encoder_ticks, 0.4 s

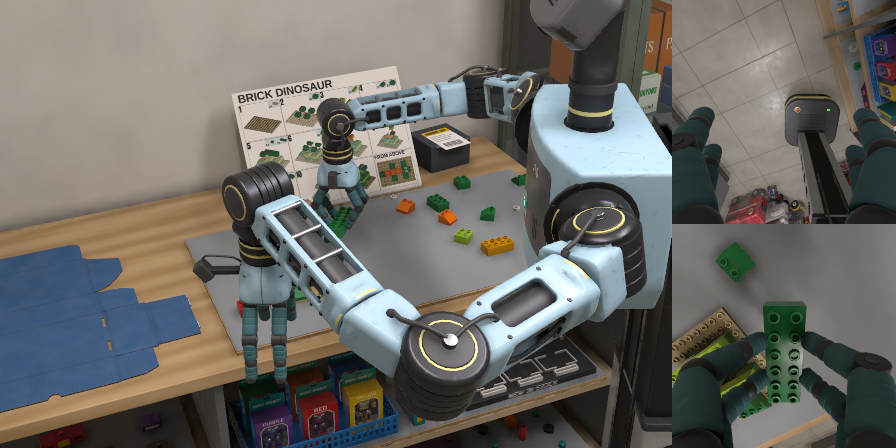R joints 31 73 -37 95 -104 87 27, 439 -437 114, -1 1 -100, -98 21 1, 24, tips 19 -20 130, 19 21 130, -19 20 130, -19 -20 130. L joints 78 46 -60 97 -96 112 -43, 489 227 297, 0 0 -100, 0 -100 0, 112, tips 19 66 131, 19 -66 131, -19 -66 131, -19 66 131. Torso joints 805. Base. Camera 322 1175 1012, 7 -87 -49, -100 -6 -4
2400,2875,1626,3132,859,3038,2360,24,19,-20,130,19,21,130,-19,20,130,-19,-20,130,2939,2577,1367,3154,958,3325,1564,112,19,66,131,19,-66,131,-19,-66,131,-19,66,131,805,0,0,2048

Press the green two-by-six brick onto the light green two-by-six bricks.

2635,2575,1518,2820,699,3105,1959,9,19,11,113,19,-24,101,-19,-23,101,-19,23,101,2939,2579,1368,3159,960,3326,1567,112,19,66,131,19,-66,131,-19,-66,131,-19,66,131,805,0,0,2048
